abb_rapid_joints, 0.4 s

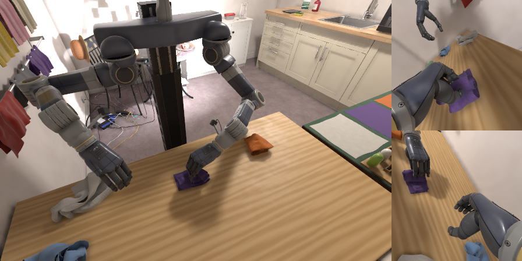R joints 89 86 -84 107 100 -62 -20, 428 -323 958, 0 0 -100, 81 58 0, 50, tips 15 14 124, 21 79 125, 4 80 125, -13 80 122, -28 82 109. L joints 35 45 -80 90 83 -56 -49, 421 -59 824, 1 -31 -95, -4 95 -31, 12, tips 16 -33 123, 21 -60 125, 4 -61 125, -12 -57 122, -28 -90 109. Torso joints 530. Base. Camera 840 -225 1449, -68 29 -67, 41 91 -3
T_ROB_R: MoveAbsJ [89.2,85.9,-83.6,107.0,100.2,-62.0,-20.5], vmax, fine, tool0;
T_ROB_R: g_MoveTo 50.4;
T_ROB_R: Set_thumb [14.5,14.1,124.1];
T_ROB_R: Set_index [21.0,79.4,125.3];
T_ROB_R: Set_middle [4.0,79.5,125.1];
T_ROB_R: Set_ring [-12.6,79.8,121.9];
T_ROB_R: Set_little [-27.8,82.0,109.0];
T_ROB_L: MoveAbsJ [34.6,44.7,-79.9,90.3,82.6,-56.1,-48.8], vmax, fine, tool0;
T_ROB_L: g_MoveTo 12.4;
T_ROB_L: Set_thumb [15.6,-33.1,123.1];
T_ROB_L: Set_index [21.2,-60.0,125.0];
T_ROB_L: Set_middle [3.7,-61.1,125.0];
T_ROB_L: Set_ring [-12.1,-57.5,122.0];
T_ROB_L: Set_little [-27.8,-90.3,108.9];
Set_torso [529.9];
Set_base [0.0,0.0,0.0];

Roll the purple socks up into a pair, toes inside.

T_ROB_R: MoveAbsJ [89.2,85.9,-83.5,107.0,100.3,-62.1,-20.5], vmax, fine, tool0;
T_ROB_R: g_MoveTo 50.5;
T_ROB_R: Set_thumb [14.6,13.8,124.0];
T_ROB_R: Set_index [21.0,78.9,125.3];
T_ROB_R: Set_middle [4.1,79.8,125.1];
T_ROB_R: Set_ring [-12.5,80.0,121.9];
T_ROB_R: Set_little [-27.8,82.2,108.9];
T_ROB_L: MoveAbsJ [25.7,55.5,-80.2,90.9,76.8,-60.9,-32.8], vmax, fine, tool0;
T_ROB_L: g_MoveTo 0.0;
T_ROB_L: Set_thumb [16.4,-40.1,121.1];
T_ROB_L: Set_index [20.9,-55.4,123.6];
T_ROB_L: Set_middle [3.8,-59.5,124.5];
T_ROB_L: Set_ring [-12.1,-57.2,121.2];
T_ROB_L: Set_little [-27.6,-90.4,108.9];
Set_base [0.0,0.1,0.0];
